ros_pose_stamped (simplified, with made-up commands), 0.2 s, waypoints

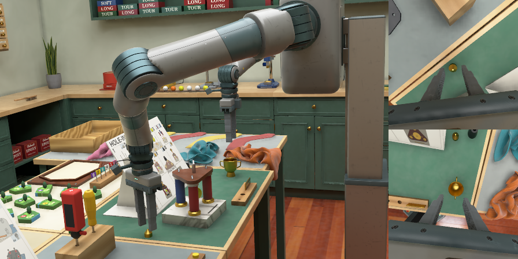R 404 -299 168, 0 0 -100, 1 -100 0, 52. L 512 300 41, -1 0 -100, 87 -50 0, 45. Base. Camera -126 1547 642, 34 -91 -22, -94 -34 -6
right_pose: {position: {x: 0.4040, y: -0.2988, z: 0.1681}, orientation: {x: 1.000, y: 0.003, z: 0.001, w: 0.001}}
right_gripper: {position: 0.0525}
left_pose: {position: {x: 0.5116, y: 0.2996, z: 0.0410}, orientation: {x: -0.865, y: -0.502, z: 0.003, w: 0.001}}
left_gripper: {position: 0.0452}
base: {forward: 0.0000, left: 0.0000, turn_left: 0.000}

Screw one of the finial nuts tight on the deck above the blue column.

right_pose: {position: {x: 0.4038, y: -0.2992, z: 0.1680}, orientation: {x: 1.000, y: 0.003, z: -0.001, w: 0.001}}
left_pose: {position: {x: 0.5116, y: 0.2996, z: 0.0170}, orientation: {x: -0.867, y: -0.499, z: 0.000, w: 0.000}}
base: {forward: -0.0002, left: -0.0004, turn_left: 0.000}
